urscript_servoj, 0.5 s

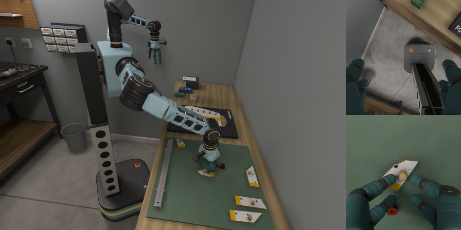R joints 55 108 -84 94 -76 55 56, 307 -596 46, 13 4 -99, -27 96 0, 19, tips 19 -18 131, 19 18 131, -19 19 131, -19 -19 131. L joints -10 128 32 128 -49 80 -41, 342 227 293, 0 0 -100, 0 -100 0, 112, tips 19 66 131, 19 -66 131, -19 -66 131, -19 66 131. Torso joints 745. Base. Camera -98 -1049 678, 36 76 -54, 91 -40 5
servoj([0.9527, 1.8795, -1.4720, 1.6428, -1.3213, 0.9547, 0.9861]) # right
rq_move(211) # right
set_thumb([0.019, -0.018, 0.131]) # right
set_index([0.019, 0.018, 0.131]) # right
set_middle([-0.019, 0.019, 0.131]) # right
set_ring([-0.019, -0.019, 0.131]) # right
servoj([-0.1750, 2.2371, 0.5566, 2.2353, -0.8633, 1.3998, -0.7172]) # left
rq_move(0) # left
set_thumb([0.019, 0.066, 0.131]) # left
set_index([0.019, -0.066, 0.131]) # left
set_middle([-0.019, -0.066, 0.131]) # left
set_ring([-0.019, 0.066, 0.131]) # left
set_torso([0.745])
set_base([0.000, 0.000, 0.0000])

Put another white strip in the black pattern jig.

servoj([0.9431, 1.8646, -1.4877, 1.6320, -1.3204, 0.9284, 0.9835]) # right
rq_move(236) # right
set_thumb([0.019, -0.012, 0.132]) # right
set_index([0.019, 0.013, 0.131]) # right
set_middle([-0.019, 0.010, 0.131]) # right
set_ring([-0.019, -0.010, 0.131]) # right
servoj([-0.1755, 2.2379, 0.5572, 2.2350, -0.8629, 1.3996, -0.7170]) # left
